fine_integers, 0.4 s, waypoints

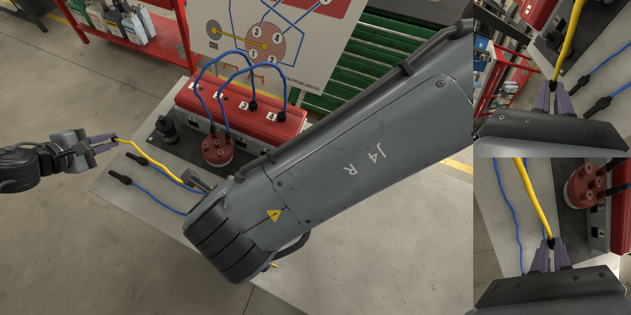R 357 -22 145, 37 -4 -93, 78 -53 33, 14. L 569 278 145, 63 -44 -65, -72 -1 -69, 14. Base. Head -10 64. Camera 221 -11 636, 43 -8 -90, -17 -98 0
35653,-2157,14532,25335,13858,4498,1392,56942,27824,14513,-17110,20458,-11962,1398,0,0,0,-1748,11159

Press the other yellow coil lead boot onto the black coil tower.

39491,-2145,17988,26721,11860,8644,24,57543,26280,18689,-21342,17297,-15251,0,-5,1,-1,-1772,11159
